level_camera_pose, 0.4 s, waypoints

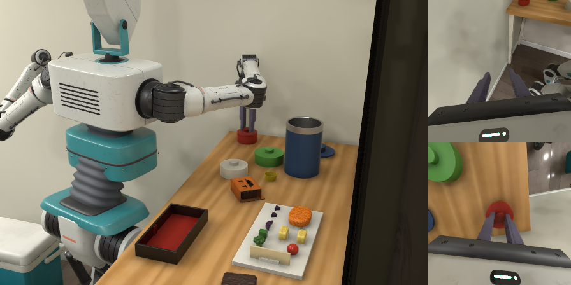R 130 652 1788, 0 100 0, -80 0 60, 28. L -484 574 1861, 65 74 17, 25 0 -97, 52. Base. Camera 707, 0 37 93, 100 0 0
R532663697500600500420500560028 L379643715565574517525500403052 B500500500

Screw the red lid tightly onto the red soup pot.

R533665697500600500460500592000 B499500500
